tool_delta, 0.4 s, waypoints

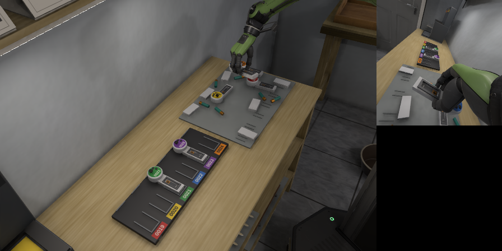R 182 755 1090, 5 99 -15, -80 -5 -59, 29, tips 14 24 124, 24 67 125, 6 68 125, -10 44 55. Base. Camera 918, -4 70 72, 100 5 0

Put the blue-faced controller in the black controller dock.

R500507501501500500486t504522494i498489497m499491497r500500500 B568506601
